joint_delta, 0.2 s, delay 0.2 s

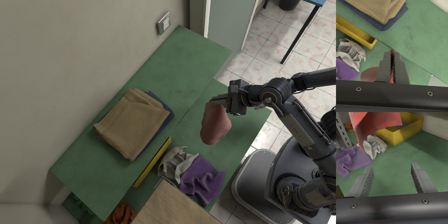R joints -43 14 -56 134 96 53 -145, 428 -97 1047, 58 74 -34, 79 -62 0, 61. L joints -74 25 -61 63 -19 70 45, 537 138 1334, 68 17 -71, 42 -89 19, 4. Torso joints 501. Base. Camera 410 489 2070, 31 -27 -91, -80 -59 -10

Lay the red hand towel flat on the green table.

R514535514501550523465500 L512481529504497493406497 B500500500
